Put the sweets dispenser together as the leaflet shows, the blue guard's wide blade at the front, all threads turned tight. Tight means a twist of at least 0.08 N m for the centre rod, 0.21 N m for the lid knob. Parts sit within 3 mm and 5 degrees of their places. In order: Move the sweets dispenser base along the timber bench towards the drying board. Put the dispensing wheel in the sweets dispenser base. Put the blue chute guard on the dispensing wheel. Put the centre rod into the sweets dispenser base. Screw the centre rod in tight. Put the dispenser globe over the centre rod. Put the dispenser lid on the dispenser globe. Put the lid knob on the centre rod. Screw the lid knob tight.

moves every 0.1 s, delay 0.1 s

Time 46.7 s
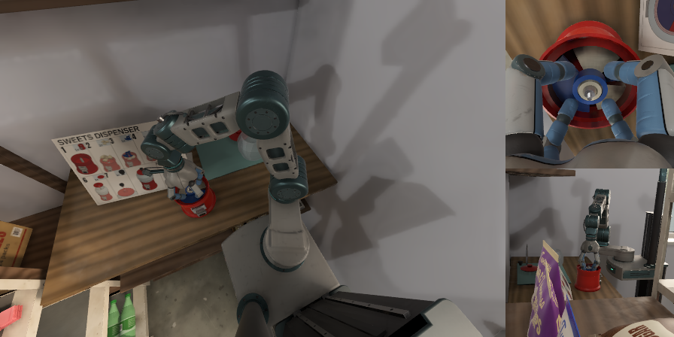C557 R440647322499600500564500577056t500462657i538500657m500538658r462500658e505551315

R500468501
R501467508500496500500
R504473519500491499500
R508480536500486499500
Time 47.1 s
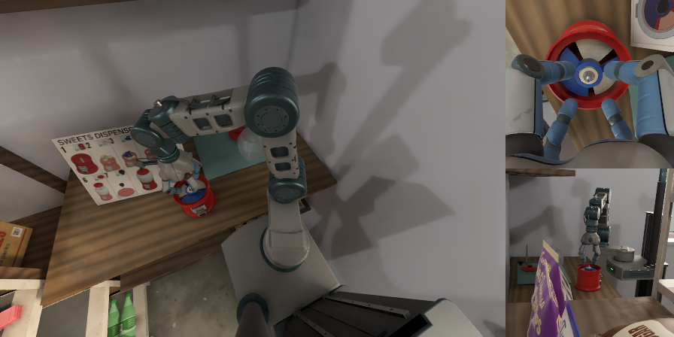C557 R440635324499600500562500578056t500462657i538500657m500538658r462500658e509550315

R512486550500481500500
R516491559500475500500
R519495562500471500500
R521498562501468499500
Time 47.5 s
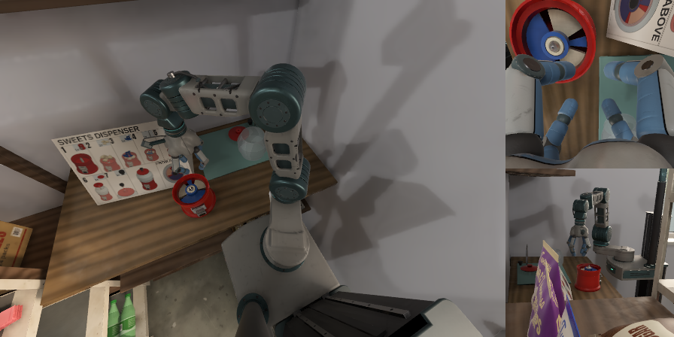C557 R445628343499600500538501592056t500462657i538500657m500538658r462500658e512550319

R523499561501466500500
R525500560501464500500
R527500560501463500500
R529500560501462499500
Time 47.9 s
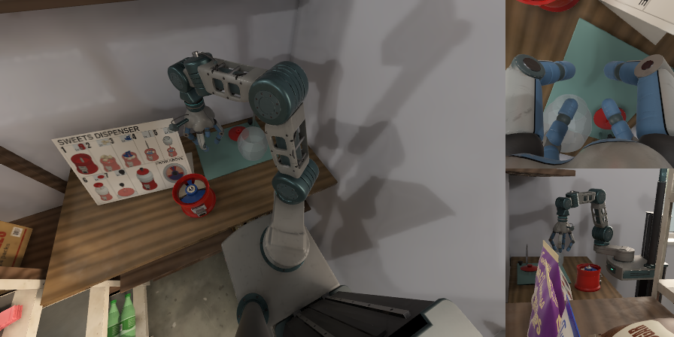C557 R455628369499600499489500599056t500462657i538500657m500538658r462500658e513552327

R530500558501462499500
R531501557501463500500
R532501557501463500500e504518531
R534501556501464500500
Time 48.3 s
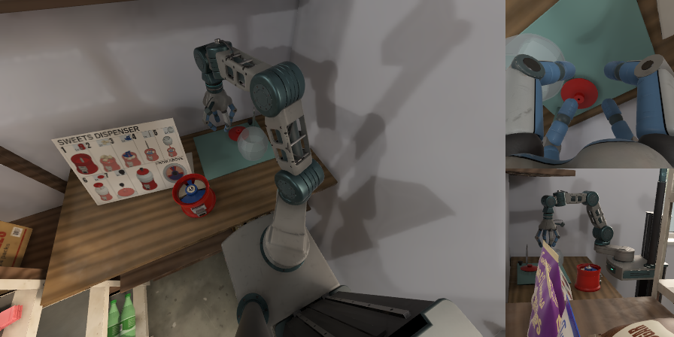C557 R469628394500600500438500579056t500462657i538500657m500538658r462500658e514557338

R536501554501467500500
R537501553501470500500
R537501552501472500500e505530537
R538503548501477500500e507535538
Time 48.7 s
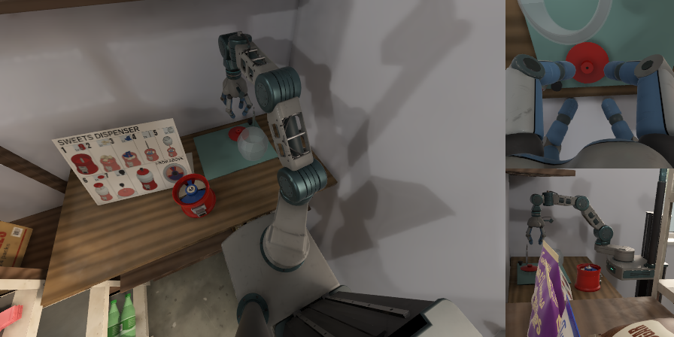C557 R485628417500600500408500540056t500462657i538500657m500538658r462500658e517566353

R536505543500482500500e501533532
R526507531500489500500e500526524
R516510519e504520517
R508506509e505510506
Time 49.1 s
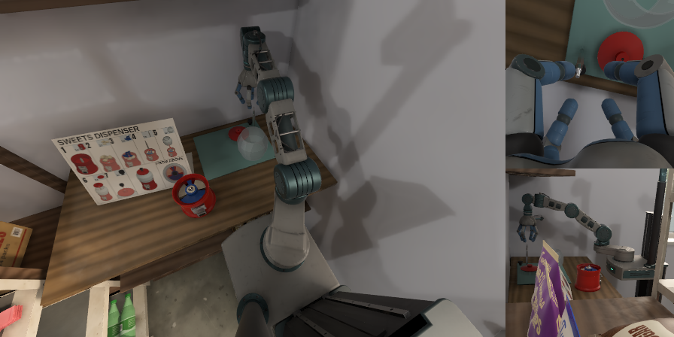C557 R501630435500600499401500514056t500462657i538500657m500538658r462500658e518579366

R502501503e502503501
Re500500499
R499500500
hold
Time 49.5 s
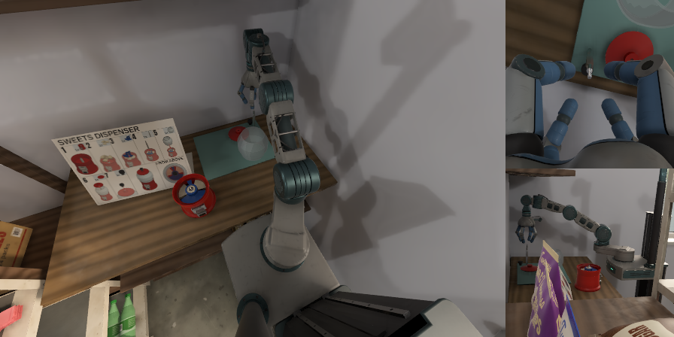C557 R503632437500600500401500513056t500462657i538500657m500538658r462500658e519582369

hold
hold
R499500500
R499500500
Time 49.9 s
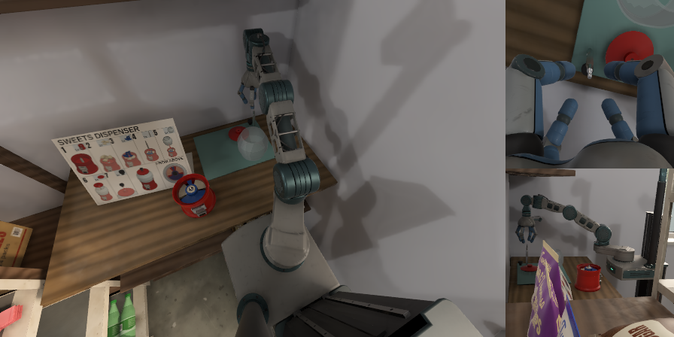C557 R503632437500600500401500514056t500462657i538500657m500538658r462500658e519582369

hold
hold
hold
R502509498t500505500i495500500m500495500r505500500
R503518496e507490491
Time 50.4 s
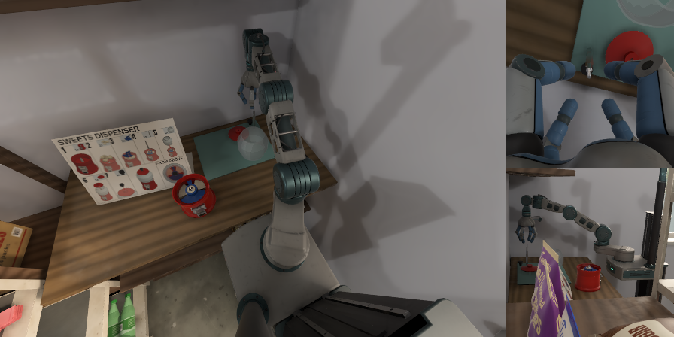C557 R503632437500600500401500514056t500463657i537500657m500537658r462500658e519582369

R504525497t500505500i495500500m500495500r505500500
R501528498t500501499i498500499m500497499r503500499
R500528500t500505499i493500498m500492498r508500498
R500525500t500502500i497500499m500497499r503500499
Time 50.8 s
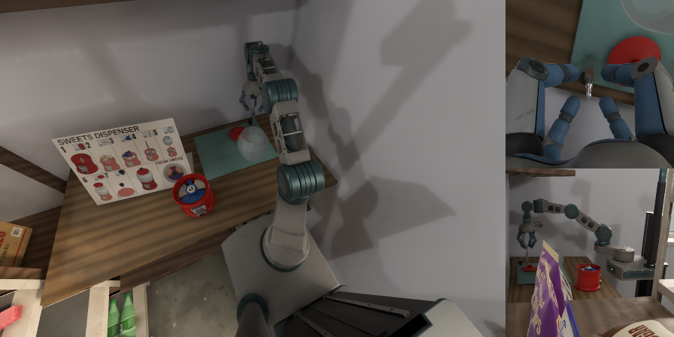C557 R504643436500600499401500513045t500468657i532500657m500532657r468500657e521580366

R500519500t500505499i492500498m500493498r507500498
R500513500501500500500t500498501i502500501m500502501r498500501
R501509500t500498501
R500507500t500498501i504500502
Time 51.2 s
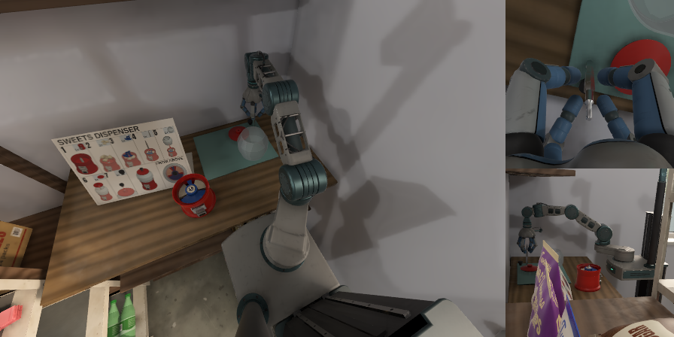C557 R504651436500600500401500514038t500470657i528500656m500528656r472500656e522581366

R499505500
hold
hold
hold
hold
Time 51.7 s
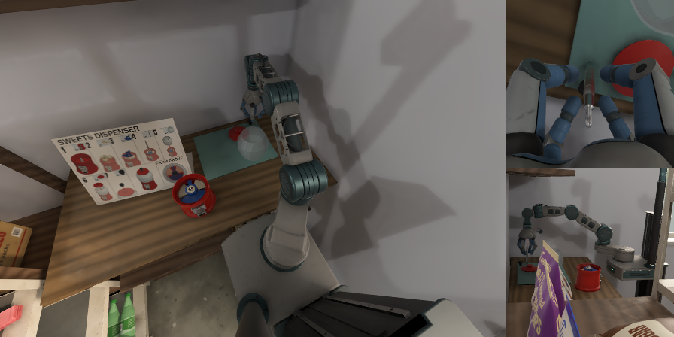C557 R504652436500600500401500514041t500469657i531500658m500530657r470500657e522581366

hold
R501500500
hold
R501500500
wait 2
Rt500505500i494500500m500496500r504500500
hold
Rt500505500i494500500m500496500r504500500
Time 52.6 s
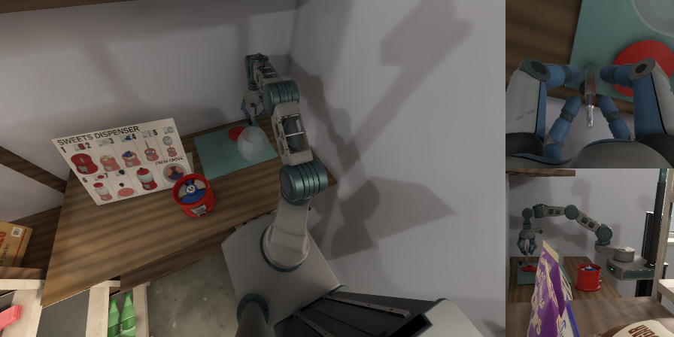C557 R504652436500600500401500514040t500471657i530500658m500529657r470500657e522581366

Rt500505500i494500500m500496500r504500500
Rt500505500i494500500m500496500r504500500
Rt500505500i494500500m500496500r504500500
Rt500505500i494500500m500496500r504500500
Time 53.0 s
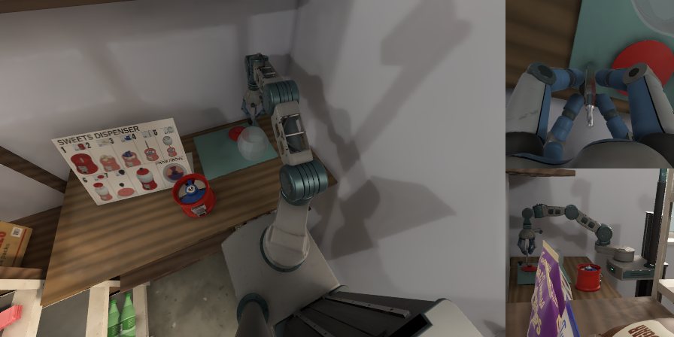C557 R504652436500600500401500514027t500477657i522500658m500524657r476500657e522581366

Rt500505500i494500500m500496500r504500500
Rt500505500i494500500m500496500r504500500
Rt500505500i494500500m500496500r505500500
Rt500505500i494500499m500496500r505500500
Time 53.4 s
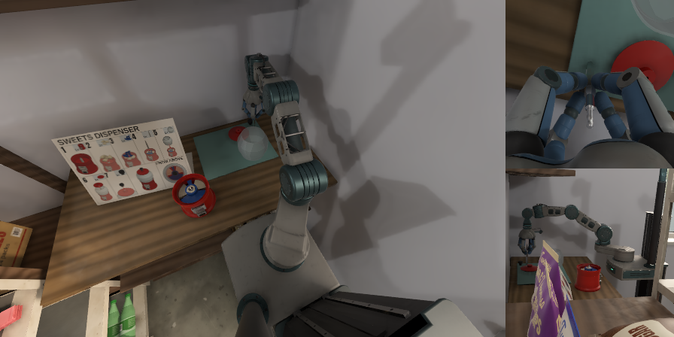C557 R504652436500600500401500514017t500484658i515500658m500520657r480500657e522581366

Rt500505500i494500499m500496500r505500500
Rt500502499i495500498m500497499r503500499
Rt500507495i488500493m500489494r511500494
Rt500512492i480500488m500482489r519500489
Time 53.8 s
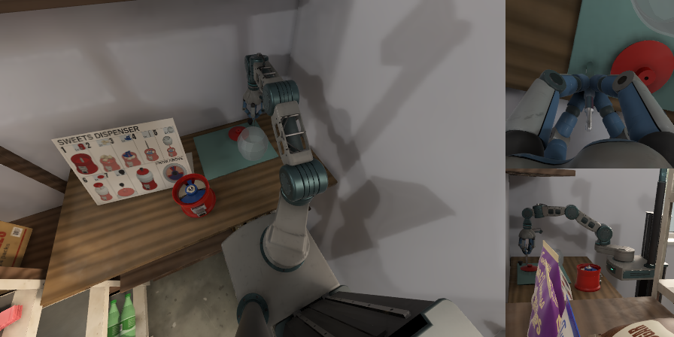C557 R504652436500600500401500514011t500487658i512500658m500517658r483500658e522581366

Rt500514492i479500486m500480488r521500487
R500495500t500513493m500481489r520500488
R500488500i480500487
R499480499
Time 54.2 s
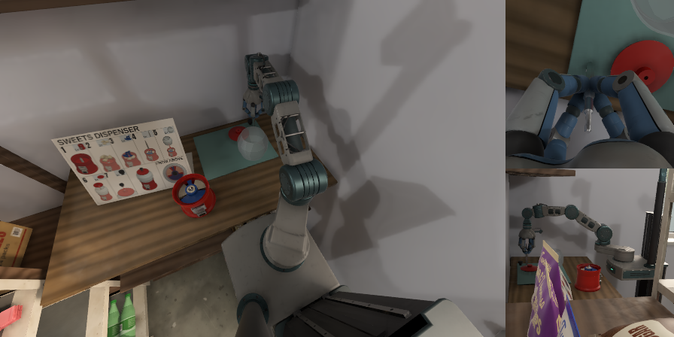C557 R504651436500600500401500514008t500488657i510500657m500515656r484500657e522581366

R498475497
R490470490500496500500
R479467479500490500500
R468466466500483500500
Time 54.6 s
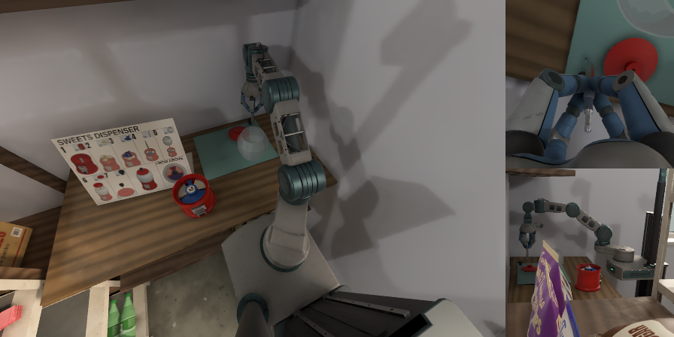C557 R501640433500600500400500509008t500488657i510500657m500515656r484500657e521577364

R462470456499477500500e495477471
R460474450499471500500
R460478447499467500500
R460481445500464500500
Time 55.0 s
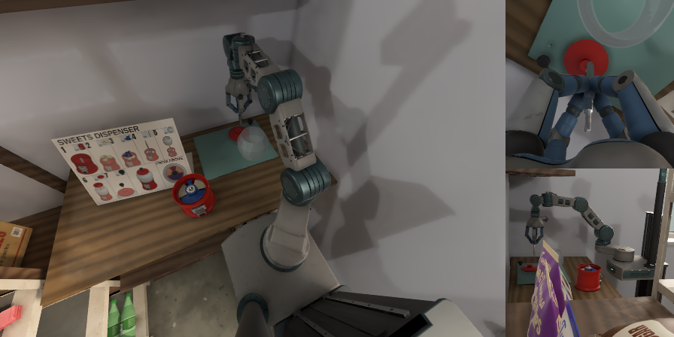C557 R484628414500600501404500473008t500488657i510500657m500515656r484500657e518567352

R461484443500461500500
R463485442499460500500
R465486440499459499500
R467488439499459499500
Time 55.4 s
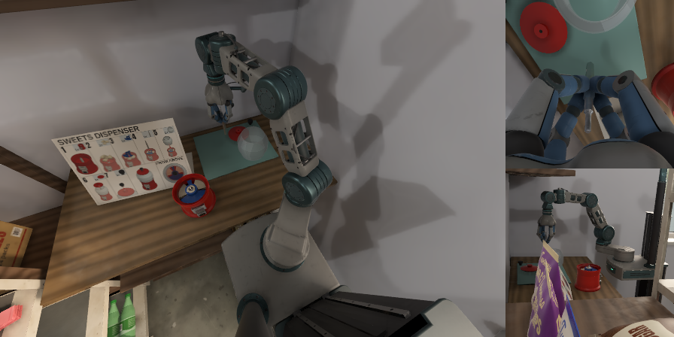C557 R468621391500600501434500425008t500488657i510500657m500515656r484500657e516559338

R468489438499459500500
R470490438499460500500
R472491437499461500500
R473492435499464500500
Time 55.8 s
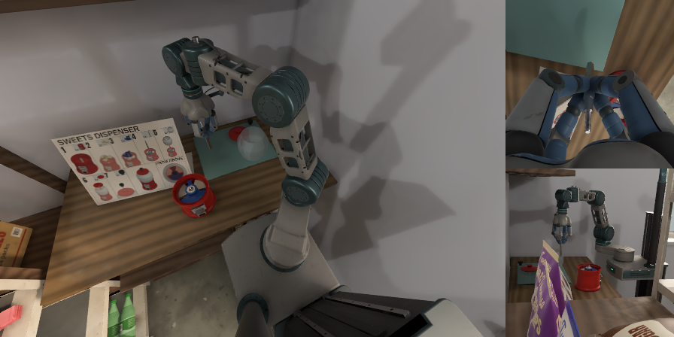C557 R454616364500600500488500401008t500488657i510500657m500515656r484500657e515554326

R476494435500468500500
R479497436500472500500t500512493i480500488r521500487
R481500437499476500500
R486504448499483500500
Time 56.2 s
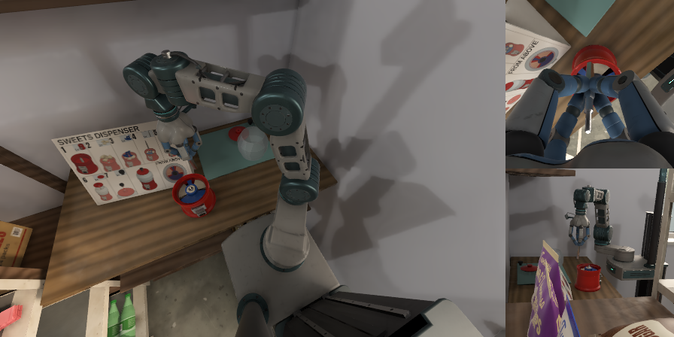C557 R443614336500600501534500406008t500488657i510500657m500515656r484500657e513552318

R492509464499492500500
R496509479
hold
R500501499
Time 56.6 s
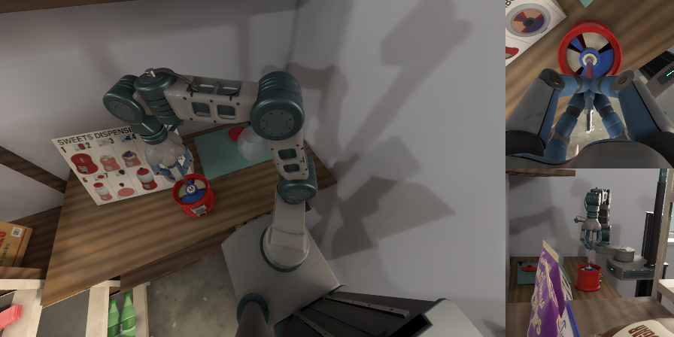C557 R440618322500600500545500411008t500488656i510500657m500515656r484500657e511551314

hold
hold
R500501501
R500502501
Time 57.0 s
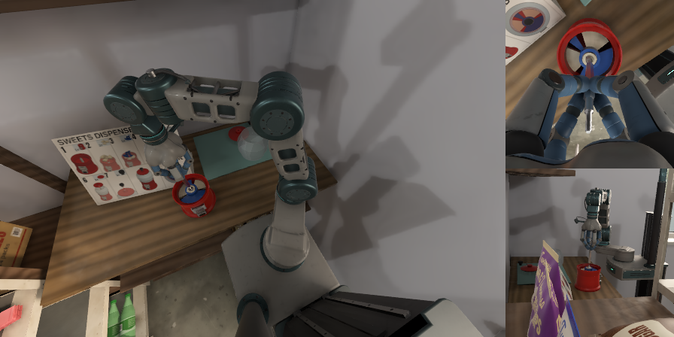C557 R440618322500600500545499410008t500488656i510500657m500515656r484500657e511551314

R500504501
R500505501
R500505500
R500505500
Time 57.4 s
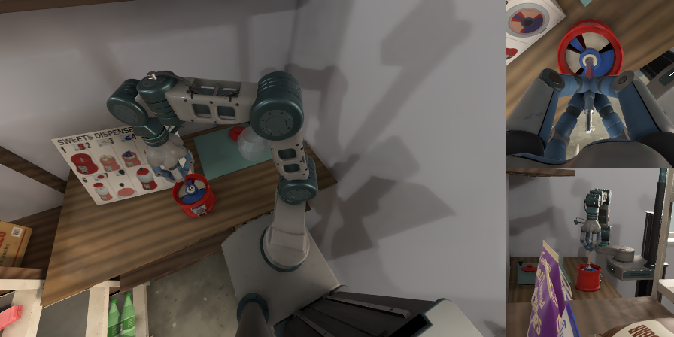C557 R440620323500600499544499410008t500488656i510500657m500515656r484500657e511552315

R500506500
R500506500
R500505500
R500503500
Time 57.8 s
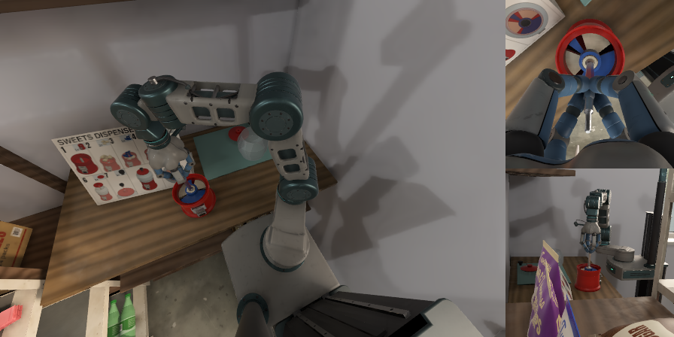C557 R440622323501600499544499410008t500488657i511500657m500515656r485500657e511552315

R499499499
hold
hold
hold
hold
